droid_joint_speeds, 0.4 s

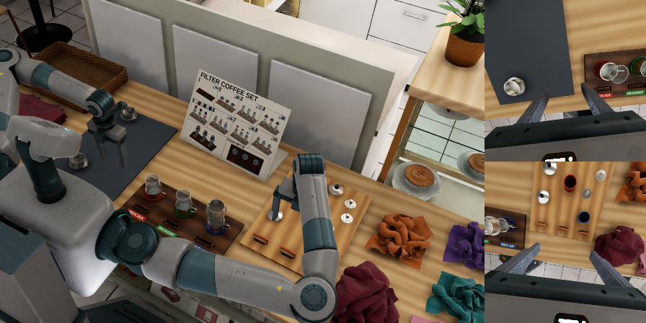R joints 105 86 -88 116 -81 105 -148, 428 -522 236, 0 0 -100, 0 -100 0, 128. L joints 103 45 -102 134 94 -81 88, 441 183 143, 0 -1 -100, 0 -100 1, 80. Torso joints 650. Base. Camera -382 -718 1381, 61 29 -73, 46 -89 3

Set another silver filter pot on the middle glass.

[-0.01, 0.01, -0.01, 0.00, -0.01, -0.02, 0.00, 0.00, -0.10, 0.60, -0.11, -0.01, -0.20, -0.01, -0.59, 0.37, 0.007, 0.000, 0.000, 0.000]
